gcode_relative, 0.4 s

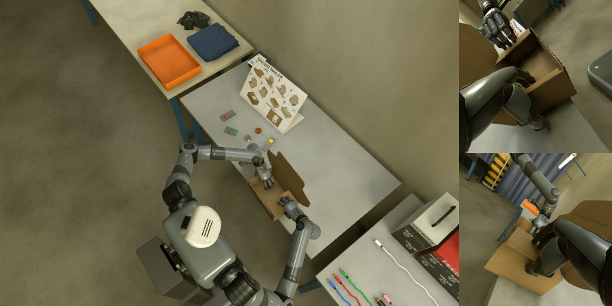R 506 -32 888, 7 45 -89, 11 88 45, 45, tips 16 16 124, 26 78 125, 6 76 124, -15 76 121. L 535 173 818, 1 -2 -100, 1 100 -2, 83, tips 17 3 123, 28 -96 125, 6 -96 124, -17 -97 121. Base. Camera 24 -288 2438, 26 39 -88, 80 -59 -3

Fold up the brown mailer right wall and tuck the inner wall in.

T1 G91 G1 X0.4 Y0.8 Z-1.7 A-0.9 B0.0 C0.4 S27.6
T1 M100 (thumb) 0.8 7.0 -0.7
T1 M100 (index) -0.5 -4.4 -1.1
T1 M100 (middle) 0.0 -1.2 -0.4
T1 M100 (ring) 0.4 -4.4 0.0
T2 G91 G1 X0.0 Y0.0 Z0.0 A0.0 B0.0 C0.0 S84.1
